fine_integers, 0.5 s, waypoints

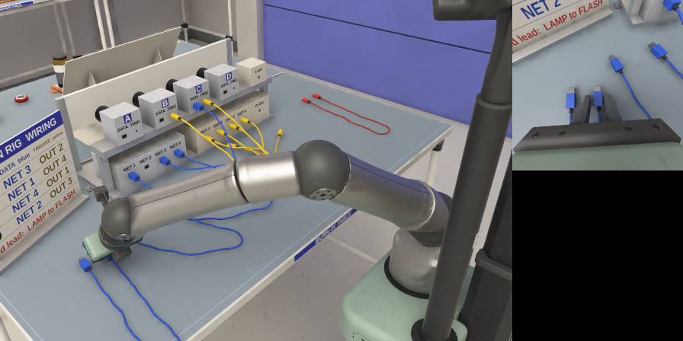R 536 498 20, 61 -8 -79, -13 -99 0, 25. Base. Camera -270 861 752, 58 -60 -54, -73 -68 -2
53552,49823,1981,29244,-1959,10093,2480,0,0,0

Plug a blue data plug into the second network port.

53652,49778,1724,29254,-1960,10097,0,2,3,0
